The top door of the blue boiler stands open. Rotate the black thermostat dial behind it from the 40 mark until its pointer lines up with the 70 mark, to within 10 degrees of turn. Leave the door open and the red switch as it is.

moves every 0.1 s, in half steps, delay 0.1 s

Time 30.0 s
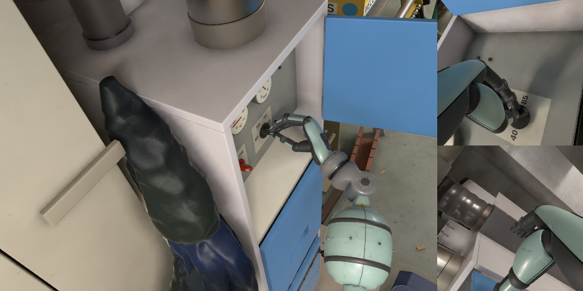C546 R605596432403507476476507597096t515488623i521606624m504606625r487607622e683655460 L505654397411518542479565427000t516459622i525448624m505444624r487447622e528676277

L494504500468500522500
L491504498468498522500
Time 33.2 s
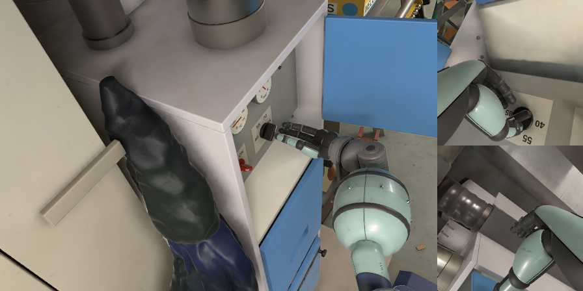C546 R604596432403508476476507597096t515488623i521606624m504606625r487607622e683655460 L507656396411482542480432430029t515475624i521431626m504431625r488431622e530635279

hold
hold
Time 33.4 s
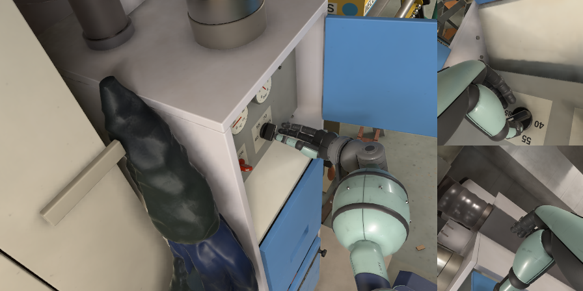C546 R604596432403508476476507597096t515488623i521606624m504606625r487607622e683655460 L506656396411483542480432430029t515476624i521431626m504431625r488431622e530635279

hold
L506498499
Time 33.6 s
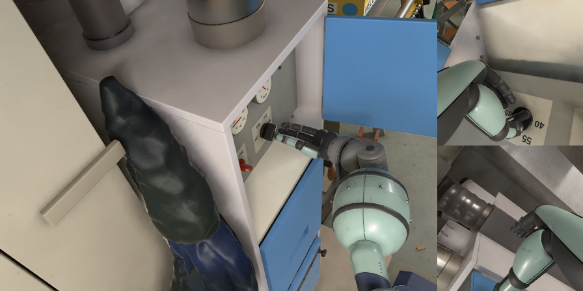C546 R604596432403507476476507597096t515488623i521606624m504606625r487607622e683655460 L507656396411482542480432430029t515476624i521431626m504431625r488431622e530635279

hold
hold
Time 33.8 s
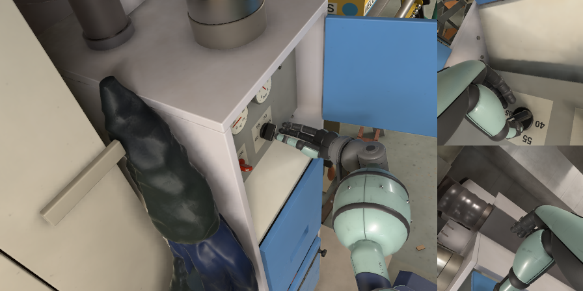C546 R604596432403508476476507597096t515488623i521606624m504606625r487607622e683655460 L507656396411483542480432430029t515476624i521431626m504431625r488431622e530635279

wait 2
L496496501
L489496505
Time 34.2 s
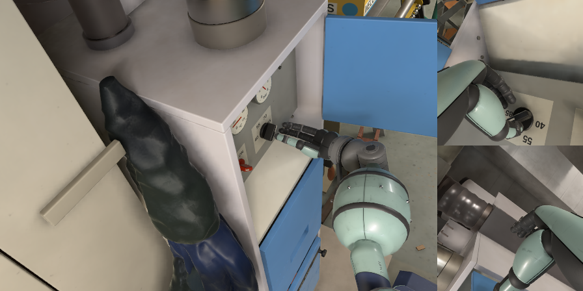C546 R604596432403508476476507597096t515488623i521606624m504606625r487607622e683655460 L507656396411483542480432430029t515476624i521431626m504431625r488431622e530635279

L485496506
L485496506
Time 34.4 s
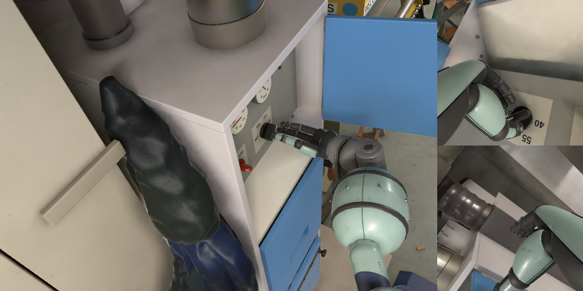C546 R604596432403508476476507597096t515488623i521606624m504606625r487607622e683655460 L505656397411483542480432430029t515476624i521431626m504431625r488431622e530635280

L491494504
L494496501
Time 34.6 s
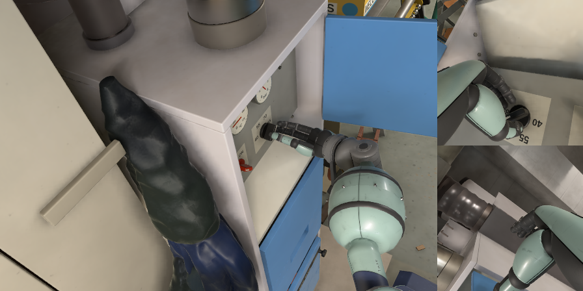C546 R604596432403508476476507597096t515488623i521606624m504606625r487607622e683655460 L503656398411483542480432430029t515476624i521431626m504431625r488431622e530635280

L500496500
hold
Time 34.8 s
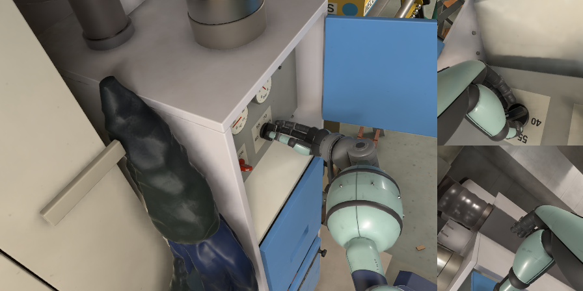C546 R604596432403508476476507597096t515488623i521606624m504606625r487607622e683655460 L503655398411483542480432430029t515476624i521431626m504431625r488431622e530635280

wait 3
Lt500498500i500503500m500501500r500502500
Lt500494500i500506500m500504500r500506500
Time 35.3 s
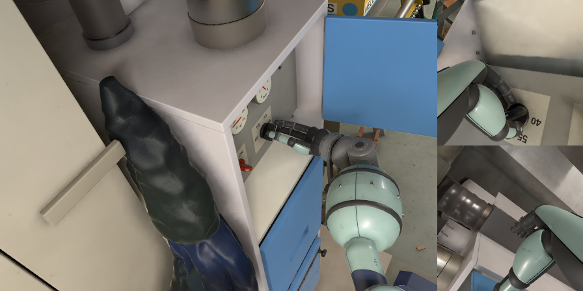C546 R604596432403508476476507597096t515488623i521606624m504606625r487607622e683655460 L503655398411483542480432430029t515475624i521432626m504431625r488431622e530635280

Li500506500
L503498497502500500500t500495500i500506500m500504500r500506500
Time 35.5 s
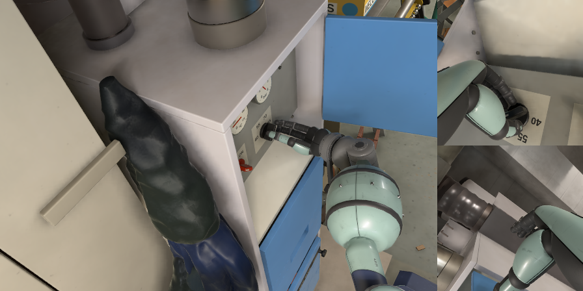C546 R604596432403508476476507597096t515488623i521606624m504606625r487607622e683655460 L503655398411482542480432430020t515471624i521437626m504435625r488436622e530635280

L501498498504500499500t500496500i500506500m500504500r500506500
L501498498505500497500t500496500i500506500m500504500r500506500
